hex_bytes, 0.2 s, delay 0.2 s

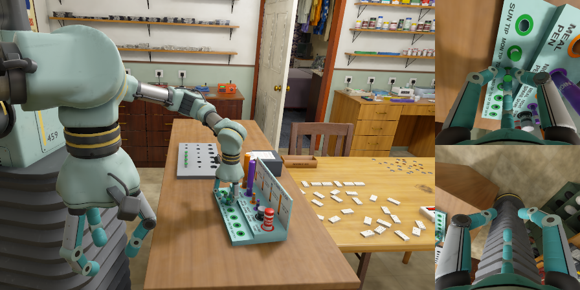R -136 290 322, 1 100 0, -99 1 -16, 43, tips 0 -29 147, 26 15 147, -25 15 146. L 62 558 879, 1 100 1, 53 -1 85, 9, tips 0 13 146, 11 -6 145, -11 -6 145. Base. Camera 592, 2 37 93, 100 -4 0

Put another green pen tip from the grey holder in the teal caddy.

800800800800800800B2A8008008008008008008008008007FD806801800802818E8580082C80082C7E78047D77E5802800800800
